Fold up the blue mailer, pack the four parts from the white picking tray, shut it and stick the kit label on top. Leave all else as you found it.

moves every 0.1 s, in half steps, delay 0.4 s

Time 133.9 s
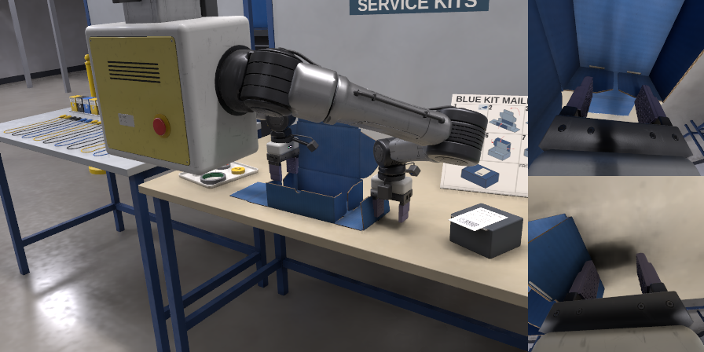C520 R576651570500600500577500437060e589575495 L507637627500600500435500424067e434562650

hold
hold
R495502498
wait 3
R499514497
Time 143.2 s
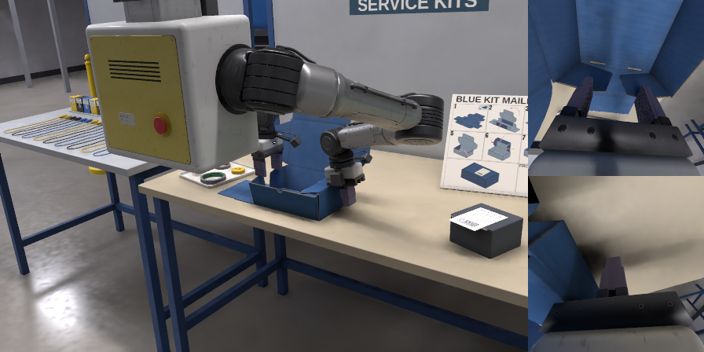C520 R552647590515598488576481438000e580574527 L496635634501600499435500424066e421559652

L492506494
L494496495e504490502
L495490496499500502524
L499490497
L497496497
hold
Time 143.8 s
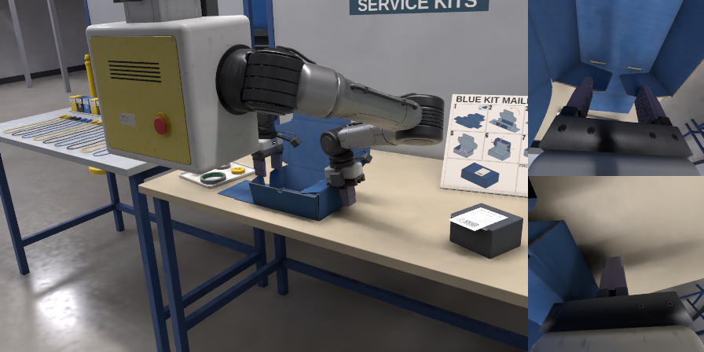C520 R552648590515598488576481438000e580575527 L495635635500600499435500424068e421559652

hold
hold
hold
hold
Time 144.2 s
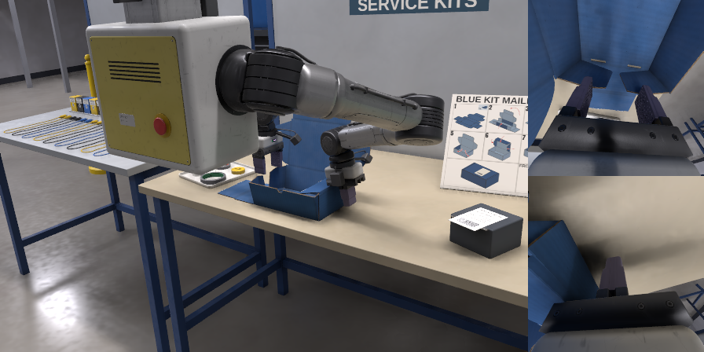C520 R552647590515598488576481438000e580575527 L495633635499600499435499424068e421557653

L495506496
L495516496
L494526493499500502488
L493524492
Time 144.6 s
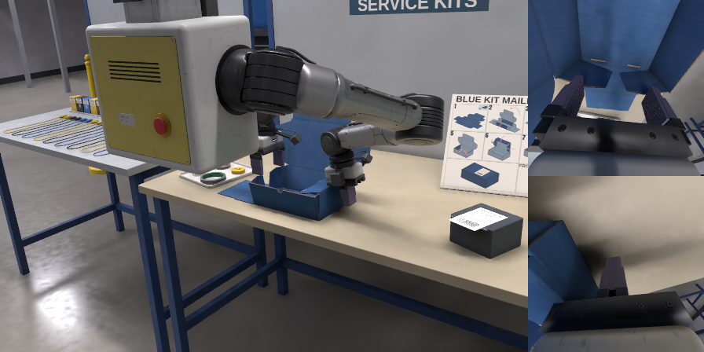C520 R552647590515598488576481438000e580574527 L495633635499600499435499424092e421557653

L491524491497500501477
L490524489
L490524489499498502490
L490522489
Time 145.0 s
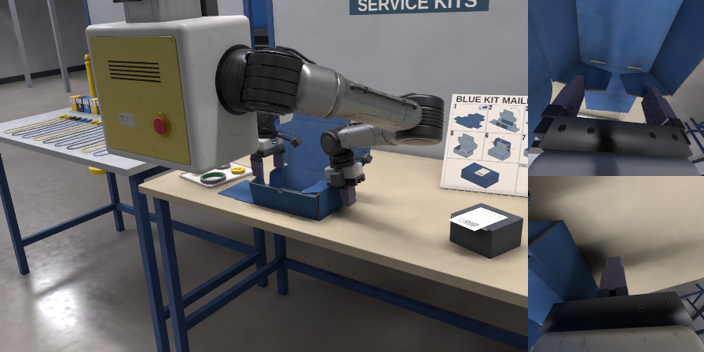C520 R552647590515598488576481438000e580574527 L496635635499600499435499424090e422558652

hold
hold
hold
hold
